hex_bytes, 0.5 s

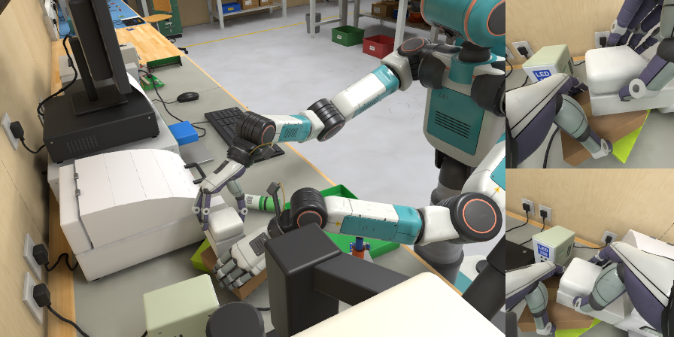R -117 554 643, 1 91 -41, -92 -15 -36, 69, tips 15 5 123, 21 91 122, 4 86 123, -13 86 119, -27 85 106. L -87 641 604, -33 85 41, 80 2 60, 93, tips 17 15 119, 21 -107 117, 4 -106 121, -13 -111 117, -29 -104 96. Camera 1567, -5 55 84, 100 9 0

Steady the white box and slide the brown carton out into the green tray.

8008008008008008006C880080080080080080080080080080080080080080080076886C76C8008008000937F87B68127FA83981480081F80580C816804800800800
